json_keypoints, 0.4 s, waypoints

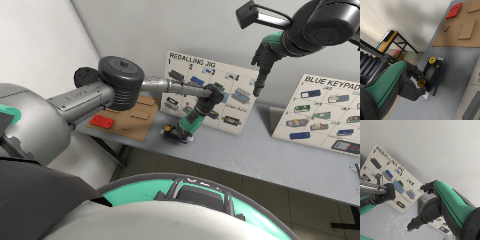R 419 -101 391, 0 0 -100, 100 0 0, 96, tips 15 -12 123, 21 106 124, 4 106 125, -13 107 122, -28 104 102. L 383 74 59, 0 2 -100, 79 -61 -1, 20, tips 14 -30 124, 24 -65 125, 6 -65 126, -10 -43 56, -22 -42 51. Base. Camera 67 17 666, 51 13 -85, 25 -97 0
{"right": {"points": [418.6, -100.9, 511.0, 360.6, -100.9, 391.0, 476.6, -100.9, 391.0], "thumb": [14.9, -12.0, 123.1], "index": [21.1, 105.6, 124.2], "middle": [3.9, 106.3, 125.3], "ring": [-12.5, 106.7, 121.6], "little": [-28.2, 104.4, 102.2]}, "left": {"points": [382.5, 71.4, 178.8, 398.4, 61.9, 58.6, 367.0, 86.3, 59.1], "thumb": [14.1, -30.5, 123.8], "index": [24.2, -65.1, 125.5], "middle": [5.7, -65.5, 125.7], "ring": [-10.5, -43.2, 55.7], "little": [-22.0, -41.9, 50.9]}, "base": [0.0, 0.0, 0.000]}

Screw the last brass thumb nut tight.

{"right": {"points": [419.1, -100.5, 510.8, 361.0, -100.5, 390.8, 477.0, -100.5, 390.8]}, "left": {"points": [382.5, 75.1, 178.4, 408.5, 80.5, 58.3, 355.6, 70.9, 58.4], "thumb": [15.0, -23.0, 123.8], "index": [24.0, -70.5, 125.5], "middle": [6.7, -73.0, 125.2], "ring": [-10.5, -41.2, 61.7], "little": [-21.0, -39.9, 55.9]}}
